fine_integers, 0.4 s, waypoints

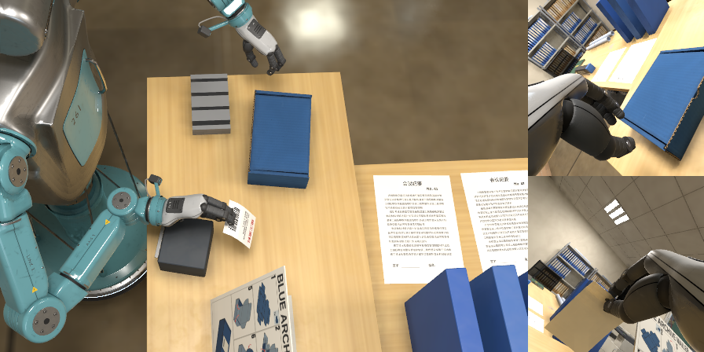R 478 -189 191, 86 -4 -50, 50 -2 87, 0, tips 15 44 123, 21 56 125, 4 55 124. L 512 224 175, 13 -6 -99, -91 38 -14, 30, tips 15 -25 124, 21 -69 125, 4 -70 125. Base. Camera 522 -654 1453, 2 41 -91, 99 10 6
47752,-18898,19138,16140,15401,8883,0,1542,4393,12321,2055,5573,12461,365,5523,12417,51245,22431,17466,-16969,25475,-1809,2977,1524,-2476,12447,2116,-6904,12542,447,-7002,12515,0,0,0

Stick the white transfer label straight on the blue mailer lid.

47612,-18948,19202,16131,15388,8900,0,1639,5120,12041,2109,5199,12278,393,5399,12319,51108,22368,17561,-16956,25465,-1816,2987,1535,-2442,12453,2116,-6898,12544,445,-7047,12585,5320,891,-4
